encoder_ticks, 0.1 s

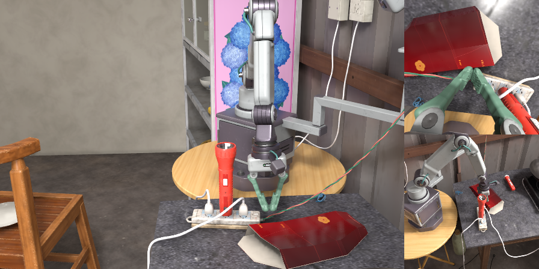R joints -42 43 117 19 11 164, 300 284 79, 8 15 -98, 63 -77 -7, 0. Camera 1075 845 603, -66 -67 -34, -70 71 -2
1576,2535,3384,2265,2174,3913,0

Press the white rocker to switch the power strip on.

1548,2514,3521,2267,1958,3915,0
